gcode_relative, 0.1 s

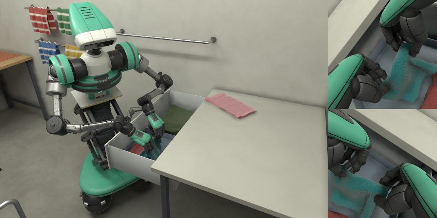R 512 53 125, -10 22 -97, 81 59 5, 12, tips 16 34 124, 21 61 125, 4 61 125, -13 57 121, -28 59 109. L 465 136 128, -1 1 -100, -100 -7 1, 3, tips 20 -40 123, 23 -59 126, 4 -56 125, -13 -51 122, -27 -53 110. Base. Camera 1454 -457 976, -72 48 -50, 57 82 -4

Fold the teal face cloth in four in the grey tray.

T1 G91 G1 X4.5 Y2.5 Z-4.6 A0.0 B0.0 C0.0 S0.0
T2 G91 G1 X4.7 Y2.5 Z-4.1 A0.0 B0.0 C0.0 S0.0
